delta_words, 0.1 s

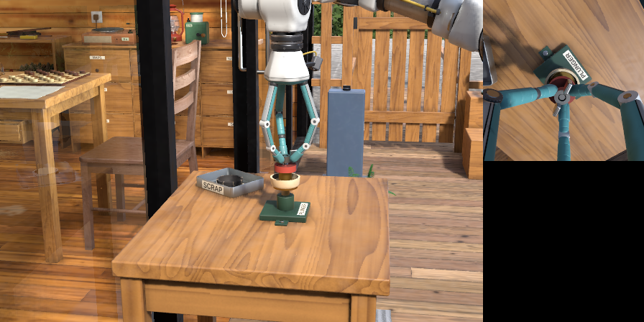R 80 357 1296, 0 100 0, 20 0 -98, 16, tips 0 -16 199, 11 7 199, -12 8 199. Camera 1296, 0 27 96, 100 2 0

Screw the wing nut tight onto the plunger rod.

R right 1 near 9 tipaway 0 open 2t500499500i501501500m499501500
